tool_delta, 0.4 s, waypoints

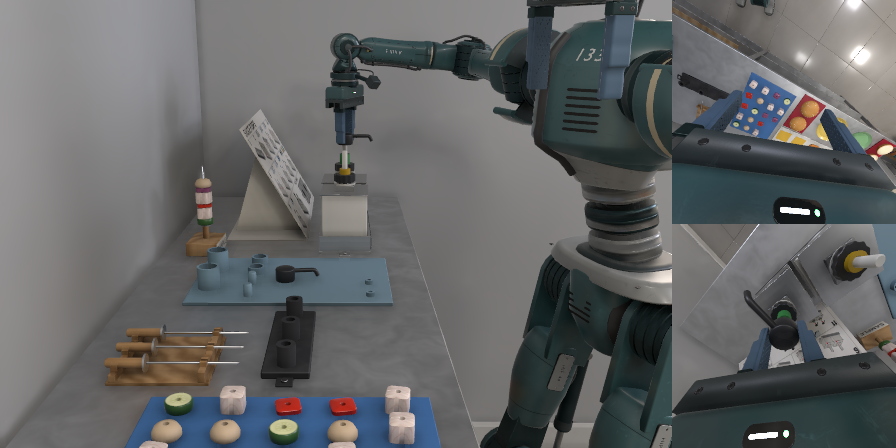R 21 237 1601, 0 100 1, -46 1 -89, 36. L 234 47 684, 0 100 0, 28 0 -96, 110. Base. Camera 1341, 0 27 96, 100 0 0

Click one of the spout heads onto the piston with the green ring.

R500499513500500499492 L500499500 B500500500
